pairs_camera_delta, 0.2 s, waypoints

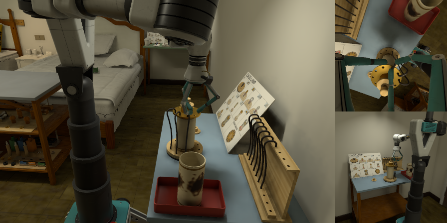R 96 21 908, -3 91 42, -100 -6 7, 23, tips 0 -18 168, 16 9 168, -15 8 168. Base. Camera 601, 2 -91 -42

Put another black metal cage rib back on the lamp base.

position x=+60 y=+4 z=-48 rotation rx=-0.5 ry=+20.0 rz=+9.2 grip=-1 thumb thumb_x=+0 thumb_y=-1 thumb_z=+0 index index_x=+0 index_y=+0 index_z=+0 middle middle_x=+0 middle_y=+0 middle_z=+0 | base forward=+0 left=+0 turn_left=+0.0
